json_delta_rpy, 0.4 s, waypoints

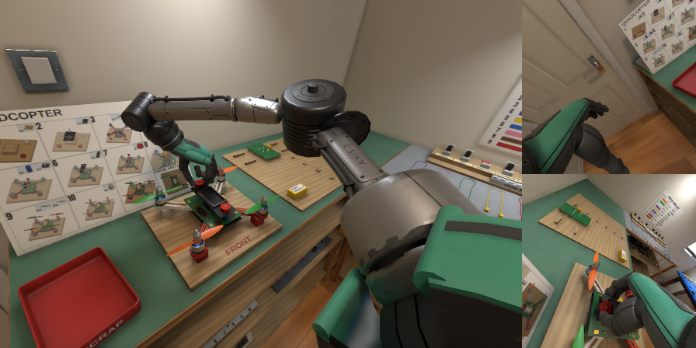R 564 -316 966, -1 1 -100, -34 -94 -1, 16, tips 16 31 124, 24 62 125, 6 63 125, -10 40 63, -21 39 57. L 432 286 1086, 1 0 -100, -100 1 -1, 96, tips 15 12 123, 21 -106 124, 4 -106 125, -13 -107 122, -28 -104 102. Base. Head -46 26. Camera 127 -66 1304, 56 -64 -52, -71 -70 10

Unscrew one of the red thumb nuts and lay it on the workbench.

{"right": {"position": {"x": -0.5, "y": -1.2, "z": 0.7}, "rotation": {"roll": 0.2, "pitch": -0.4, "yaw": 30.8}, "grip": 0.01, "thumb": {"thumb_x": 0.8, "thumb_y": 18.6, "thumb_z": -5.8}, "index": {"index_x": -2.2, "index_y": -10.9, "index_z": -4.0}, "middle": {"middle_x": -0.9, "middle_y": -11.0, "middle_z": -3.9}, "ring": {"ring_x": 0.0, "ring_y": 0.0, "ring_z": -3.9}, "little": {"little_x": 0.1, "little_y": 0.0, "little_z": -2.5}}, "left": {"position": {"x": -0.3, "y": -0.1, "z": 0.2}}, "base": {"forward": 0.0, "left": 0.1, "turn_left": 0.0}, "head": {"pan": 0.1, "tilt": 0.0}}
